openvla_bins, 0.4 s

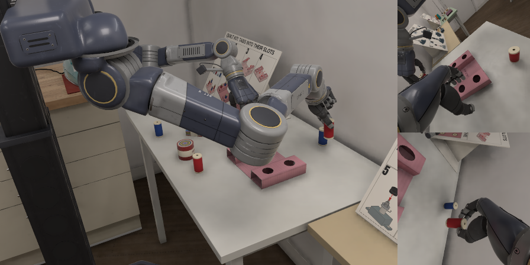R 380 -32 1088, 61 71 35, 3 -46 89, 22, tips 15 28 124, 25 64 125, 6 65 125, -10 41 57, -22 41 52. L 136 -36 1188, 9 88 46, -39 -39 83, 69, tips 15 -5 124, 22 -89 125, 4 -89 125, -13 -89 122, -27 -91 109. Base. Camera 1391, -10 -88 -46

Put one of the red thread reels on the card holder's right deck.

68 141 98 130 145 136 19 128 128 128 128 128 128 128 128 128 128 128 128 127 129 127 128 128 128 128 128 128 184 128 128 128 128 128 128 128 128 128 128 128 128 128 128 128 128 128 128
